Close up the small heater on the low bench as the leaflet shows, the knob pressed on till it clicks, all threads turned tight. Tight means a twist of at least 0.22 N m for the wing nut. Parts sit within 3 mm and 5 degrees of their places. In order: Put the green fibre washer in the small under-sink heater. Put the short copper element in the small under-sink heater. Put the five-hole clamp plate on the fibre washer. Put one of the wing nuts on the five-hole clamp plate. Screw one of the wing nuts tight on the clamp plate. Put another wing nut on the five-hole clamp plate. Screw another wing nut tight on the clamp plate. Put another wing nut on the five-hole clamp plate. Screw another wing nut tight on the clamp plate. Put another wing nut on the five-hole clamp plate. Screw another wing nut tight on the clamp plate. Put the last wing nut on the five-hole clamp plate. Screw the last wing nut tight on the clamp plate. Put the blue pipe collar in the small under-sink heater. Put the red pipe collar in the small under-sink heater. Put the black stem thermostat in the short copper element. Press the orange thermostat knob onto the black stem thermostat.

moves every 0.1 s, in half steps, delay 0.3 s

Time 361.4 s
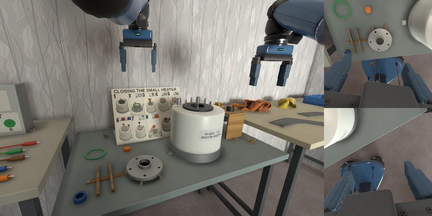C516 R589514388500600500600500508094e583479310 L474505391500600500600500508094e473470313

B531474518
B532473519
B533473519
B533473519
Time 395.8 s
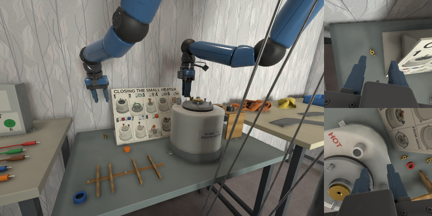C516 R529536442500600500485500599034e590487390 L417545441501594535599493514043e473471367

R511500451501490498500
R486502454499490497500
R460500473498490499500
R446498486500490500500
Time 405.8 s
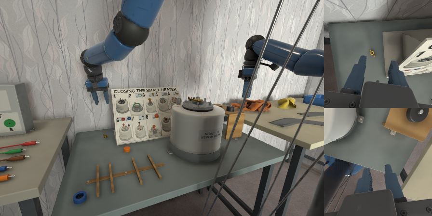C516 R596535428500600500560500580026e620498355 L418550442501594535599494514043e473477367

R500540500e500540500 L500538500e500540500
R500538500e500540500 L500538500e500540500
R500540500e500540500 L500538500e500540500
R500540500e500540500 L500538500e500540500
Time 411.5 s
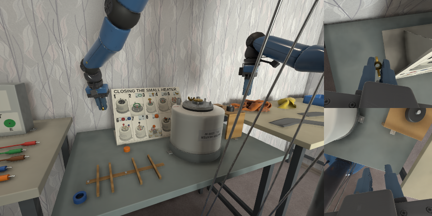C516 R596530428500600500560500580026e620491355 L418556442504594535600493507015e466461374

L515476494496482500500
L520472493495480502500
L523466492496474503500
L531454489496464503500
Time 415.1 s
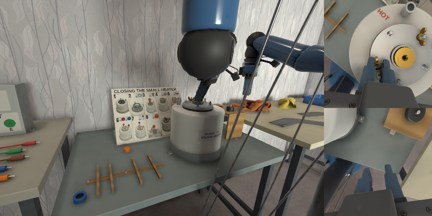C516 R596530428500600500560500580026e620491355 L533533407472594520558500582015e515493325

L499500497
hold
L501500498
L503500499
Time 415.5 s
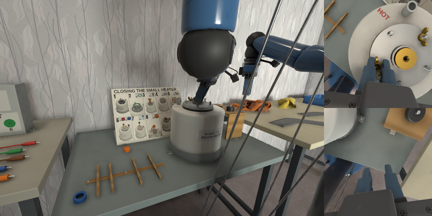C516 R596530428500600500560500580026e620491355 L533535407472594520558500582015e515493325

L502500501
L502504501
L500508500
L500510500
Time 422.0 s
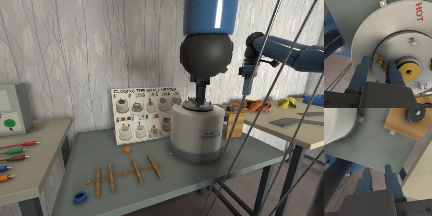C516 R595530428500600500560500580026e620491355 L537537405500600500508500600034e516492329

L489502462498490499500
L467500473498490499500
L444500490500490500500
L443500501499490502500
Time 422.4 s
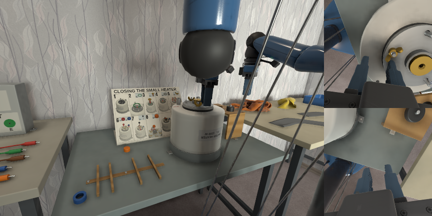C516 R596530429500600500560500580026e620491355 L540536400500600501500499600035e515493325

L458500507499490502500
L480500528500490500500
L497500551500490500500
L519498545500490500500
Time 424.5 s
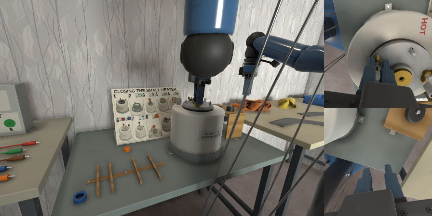C516 R596530428500600500560500580026e620491355 L534537407500600500485500599013e516492330

L500498500500566500500
L500500500500568500500
L500500500500568500500
L500500500500568500500
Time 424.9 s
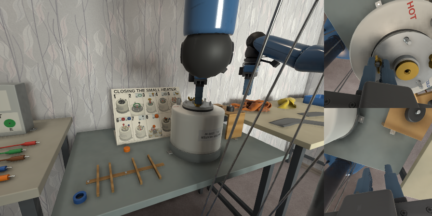C516 R596530428500600500560500580026e620491355 L534537407500600500531500595013e516492330

L500500500500564500500
L500500500500560500500
L500500500500556500500
L500500500500550500500
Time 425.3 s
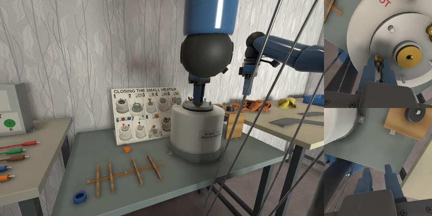C516 R596530428500600500560500580026e620491355 L534537407500600500570500572015e516492330

L500500500500498500500
hold
hold
hold
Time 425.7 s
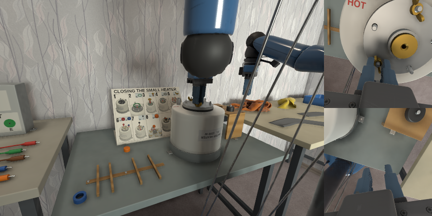C516 R596530428500600500560500580026e620491355 L534537407501600500589500545016e516492330

hold
L500500500500514500500
L500500500500524500500
L500500500500516500500
hold
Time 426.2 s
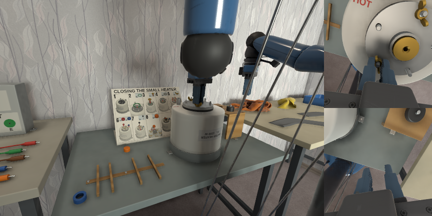C516 R596530428500600500560500580026e620491355 L534537407500600500586500551014e516492330

L500500500500504500500
hold
R496502503500500500507 L500498500500502500510
R484512512500502500500 L500494500500488500500
R470524527501504503500 L500490500500472500500
R448540545502506505500 L500488500500466500500
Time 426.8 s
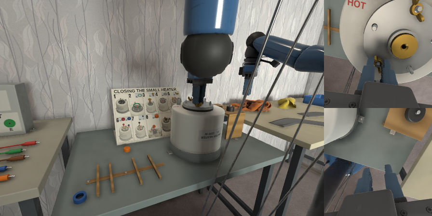C516 R596530428500600500560500580026e620491355 L534537407500600500590500543016e516492330

R431554560502506505500 L498488499500470500500
R422560567502508505500 L489480496500482500500
R421560569503508506500 L470472488
R420560568502508508500 L436480474
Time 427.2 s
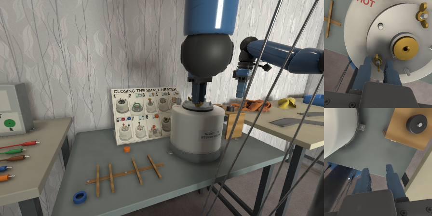C516 R589535434498600501562501578033e618492361 L534535407500600500581500559026e517492330

R420560568502508508500 L404494459
R420560568503510506500 L387500452
R420560568503510506500 L385500451
R423558565502508508500 L391500454
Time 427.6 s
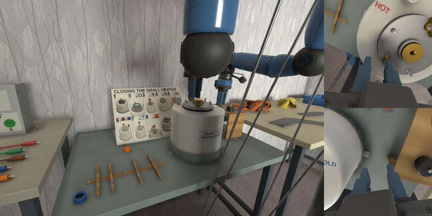C516 R571549449494600501567503574033e611492377 L526530404501600500576500565026e516493327

R430554562502506508500 L398502458
R446542548502506505500 L418502467
R463526534 L442500477
R481514517501502503500 L468500487
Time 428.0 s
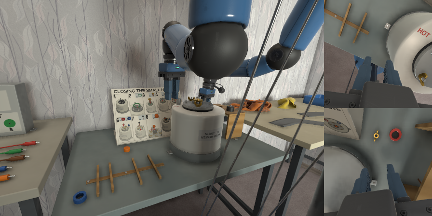C516 R554563464489599503572505570033e600487395 L502530393501600500576499565026e518492318

hold
hold
R500498500
hold
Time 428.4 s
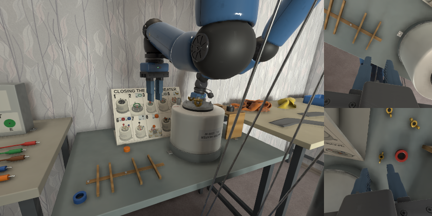C516 R545570472487599504574507567033e592481407 L488530388501600500576499565026e520492318

L500500500
R500508500e501510498 L500508500e501508498
R500524500e501526498 L500524500e501524498
R501538498e500538500 L501538498e500538500
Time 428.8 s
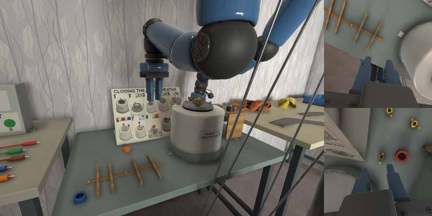C516 R545570472487599504574507567033e592481406 L488530388500600500576500565026e520492317

R500546500e499540502 L500546500e501542498
R500550500e497538505 L500550500e501540498
R499544502e499538502 L500544500e501540498
R499536502e501542498 L500536500e500540500
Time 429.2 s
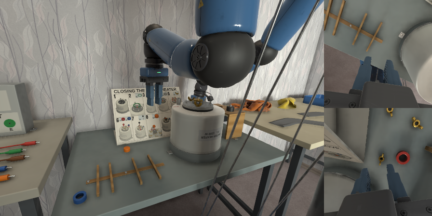C516 R545576472487599504574507567033e591488407 L488537388500600500576500565026e520499317

R500524500e505544491 L500524500e499540502
R501510498
hold
L500500500
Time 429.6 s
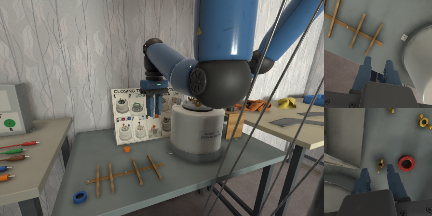C516 R545586472487599504574507567033e592497407 L488547388500600500576500565026e520508317

hold
hold
R502522501506500494500
R504544502510502490500
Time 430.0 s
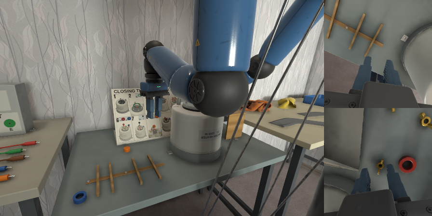C516 R545586472487599504574507567033e592497406 L488547388500600500576500565026e520509317

R502546501508502493500
R500540500504500497500
R500524500
hold
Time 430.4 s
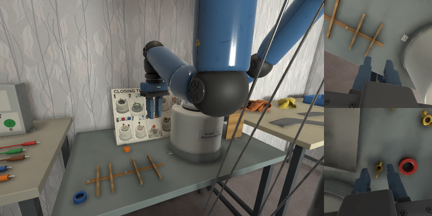C516 R545591472491599508574502567033e590496408 L488547388500600500576500565026e520509317

hold
R501498498500500500475
hold
hold
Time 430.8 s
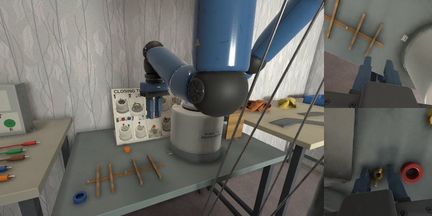C516 R545597472492599509574500567033e586493412 L488547388500600500576500565026e520509317

hold
hold
hold
hold
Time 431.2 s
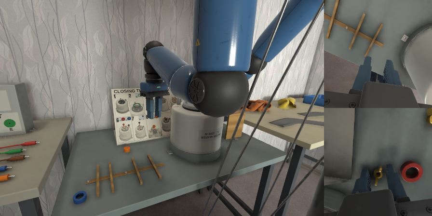C516 R545597472492599510574500567025e587493411 L488547388500600500576500565026e520509317

hold
hold
hold
R500502500
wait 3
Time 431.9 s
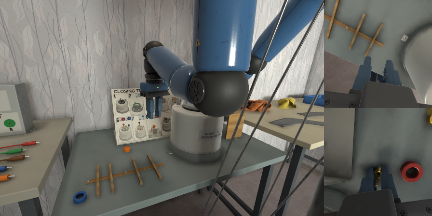C516 R545597472492599509574500567014e587493411 L488547388500600500576500565026e520509317

R500498500e498494504 L500496500
R500484500e496480503 L500482500e501482498
R500466500e499464502 L500466500e500466500
R500452500e502460496 L500454500e500458500
R501448498e505464491 L501450498e499458502
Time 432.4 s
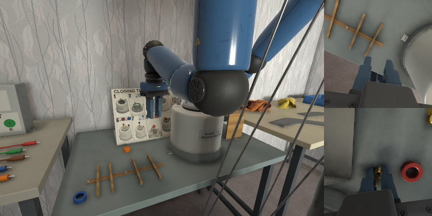C516 R545596472492599509574500567014e586493412 L488546388500600500576500565026e520508317

R501450498e505466491 L501450498e499460502
R500458500e501460498 L500458500e500460500
R500472500e491448513 L500472500e502460496
R500488500 L500488500
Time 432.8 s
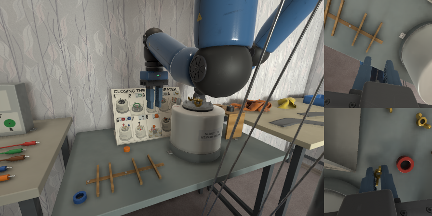C516 R545584472492599509574500567014e587483410 L488534388500600500576500565026e520498318

hold
hold
hold
hold
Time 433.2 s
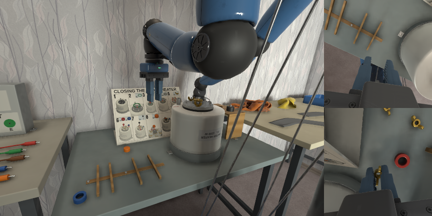C516 R545581472492599509574500567014e586476412 L488531388500600500576500565026e520492317

R500476500
R500450500
R500424500
R500404500
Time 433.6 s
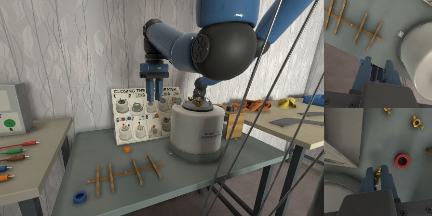C516 R545579472492599509574500567014e588478410 L488531388500600500576500565026e520492317

R500392500
R499384497
R499380493498502499500
R500384487498506499500
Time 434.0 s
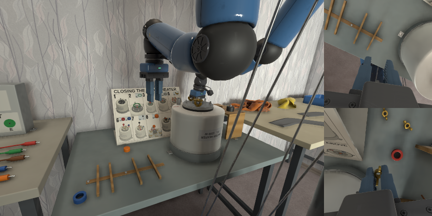C516 R545562472492599510574500567014e592483403 L488531388500600500576500565026e520492317

R502406458498520499500
R505434421498536499500
R505464395498544499500
R507488383498544499500
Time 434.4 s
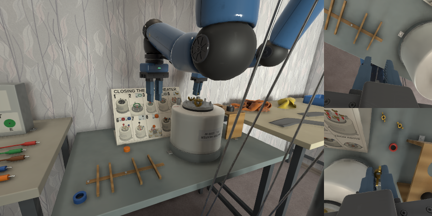C516 R545537469492599510577500564014e595485398 L488531388500600500576500565026e520492317

R505500382500532500500
R506506389500518500500
R505512416
R502516446
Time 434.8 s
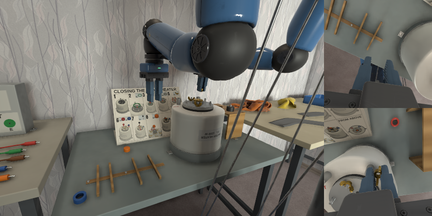C516 R547530446496599512593500537014e601490385 L488531388500600500576500565026e520492317

R500512475
R499506493
hold
R500500500 L500500500
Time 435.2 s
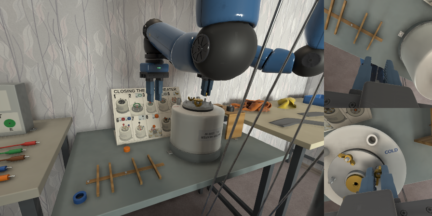C516 R547533430496599512594499533014e609493374 L488531388500600500576500565026e520492317

hold
R501502498
R500504500500502500500
R500508500
R500508500
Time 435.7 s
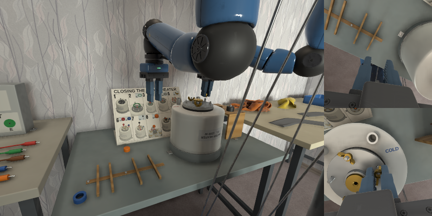C516 R547533430496599512595500533014e609493373 L488531388500600500576500565026e520492317

R500506500
R499504502
hold
R498500499
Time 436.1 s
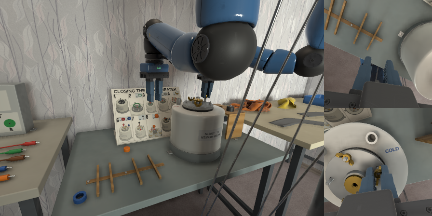C516 R547535430497599512595500532014e610493373 L488531388500600500576500565026e520492317

R499500497
R502500496
R501500498
R502500501
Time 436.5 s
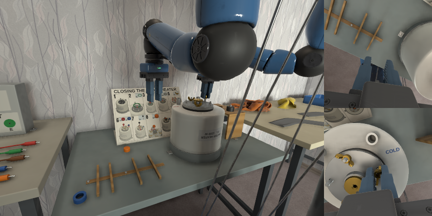C516 R547535430497599512595500532014e609493373 L488531388500600500576500565026e520492317

R502504501
R500508500
R498510499
R498510499
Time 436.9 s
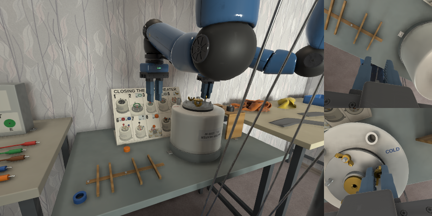C516 R547535430496599512595500532014e610493373 L488531388500600500576500565026e520492317

R500510500
R500510500
hold
hold
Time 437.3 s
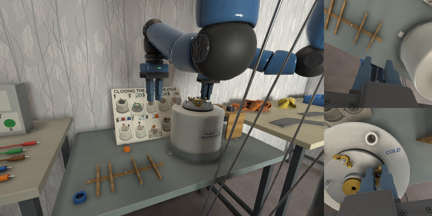C516 R547537430497599512595499532014e610493373 L488531388500600500576500565026e520492317

hold
R499500502
hold
hold
hold
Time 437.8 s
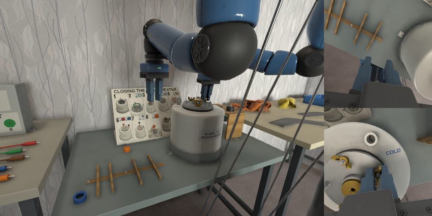C516 R547538430496599512595500532014e610493373 L488531388500600500576500565026e520492317

R500500500
hold
hold
hold
R500500500500500500512
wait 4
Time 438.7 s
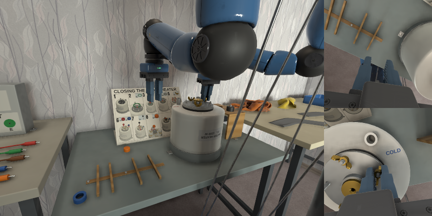C516 R547538430496599511595500532014e610493373 L488531388500600500576500565026e520492317

hold
R500498500498500499508
R504492500489500496500
R508486502479500493500
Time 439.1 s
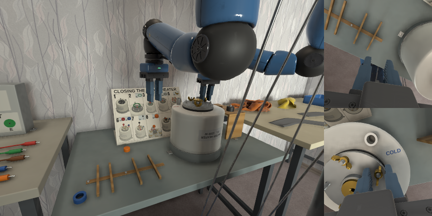C516 R547538430496599511595500532026e610493373 L488531388500600500576500565026e520492317

R500488521482496495500
R491496541492492498500
R502500538498490499500
R520500522500490500500
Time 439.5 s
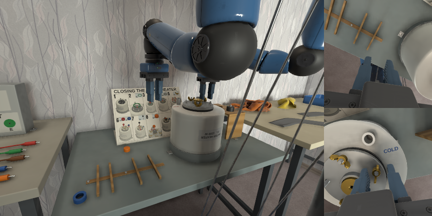C516 R548536432500600500594500533034e605492378 L488531388500600500576500565026e520492317

R533498511502490501500
R536498501502490501500
R533498477501492498500
R530500450501490498500
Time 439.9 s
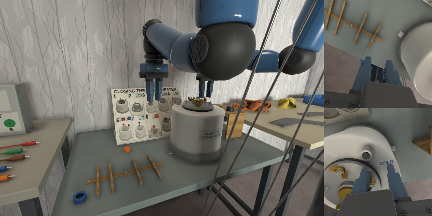C516 R550536438500600499592500539035e604491381 L488531388500600500576500565026e520492317

R522500448500490500500
R510500457498490499500
R481500469498490499500
R454500480500490500500
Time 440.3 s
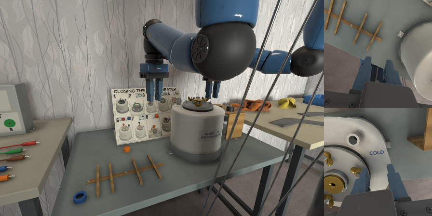C516 R557536430500600500588500547034e611493373 L488531388500600500576500565026e520492317

R452500504500490500500
R464500533500490500500
R470498547499490502500
R473498549499490502500
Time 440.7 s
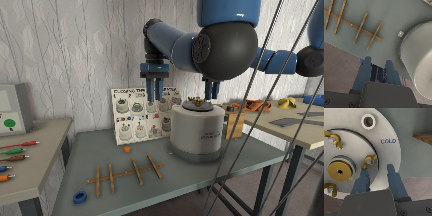C516 R552536426500600500585500552034e610493373 L489531388500600500576500565026e520492317

R492500539500492500500
R516500529500492500500
R530500521502490501500
R535500510502490501500
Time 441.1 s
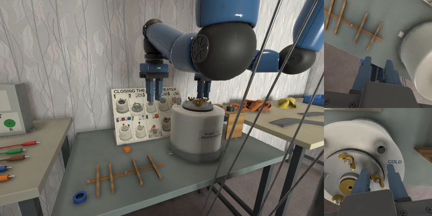C516 R545536435500600499581500559035e603491380 L488531388500600500576500565026e520492317

R540500485501490498500
R542500461501490498500
R534500455500490500500
R518500462500490500500
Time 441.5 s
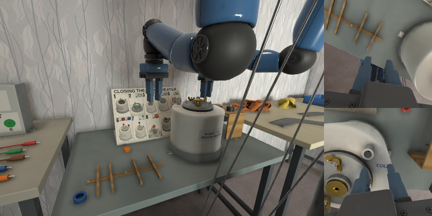C516 R553536438500600500576500565035e605492379 L488531388500600500576500565026e520492317

R490498465500490500500
R462500466498490499500
R453500490498490499500
R458500523500490500500
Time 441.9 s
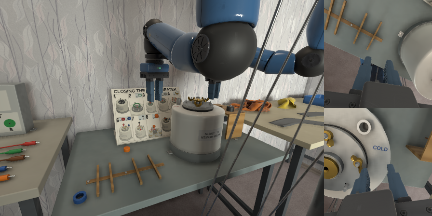C516 R557536430500600500571500570034e611493373 L488531388500600500576500565026e520492317

R458498539500490500500
R459498541500492500500
R483500536499492502500
R508500532501490503500
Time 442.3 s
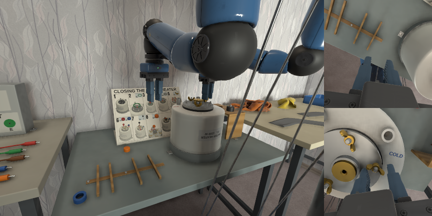C516 R548536430501600500566500575034e607492376 L488531388500600500576500565026e520492317

R524500527502490501500
R532500520500490500500
R542500498500490500500
R551500473501490498500
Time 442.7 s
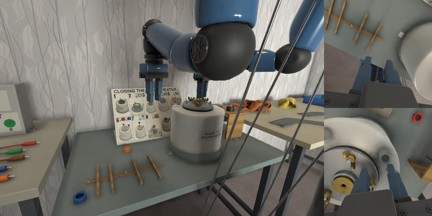C516 R545536438500600500560500580035e601491382 L488531388501600500576500565026e520492317

R544500465501490498500
R529500468500490500500
R500498463500490500500
R474500456500490500500
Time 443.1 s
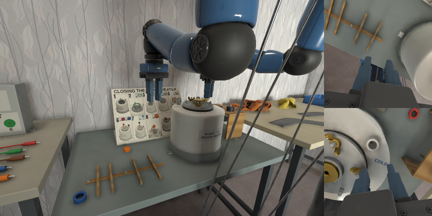C516 R554536436500600500554500584034e606492379 L488531388500600500576500565026e520492317

R458500477498490499500
R454500509498492499479
R460498524500494500500
R471498523
